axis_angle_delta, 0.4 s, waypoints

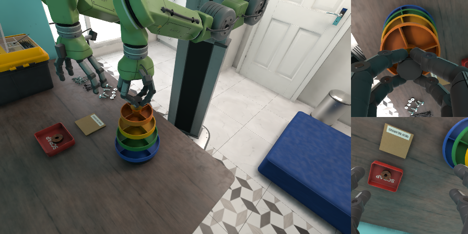R 563 -214 256, 0 0 -100, -2 100 0, 113, tips 19 -65 146, 18 65 147, -18 65 146, -18 -65 147. L 549 -20 253, 0 0 -100, 76 -64 0, 2, tips 20 8 144, 18 -10 145, -18 -11 144, -18 12 146. Base. Camera 932 227 632, -69 -21 -69, -40 91 12

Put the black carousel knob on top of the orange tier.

right position: 0.1 -0.1 -0.1; gripper: 11.4; thumb: 0.0 0.0 0.0; index: 0.0 0.0 0.1; middle: 0.0 0.0 0.1; ring: 0.0 -0.1 0.0
left position: 0.1 0.0 -0.3; rotation: 0.00 0.00 -1.00 51.1; gripper: 0.0; thumb: -0.3 -1.5 -0.8; index: 0.0 2.8 -1.6; middle: 0.0 2.6 -1.5; ring: 0.0 -3.0 -1.7
base: 0.0 0.0 0.0
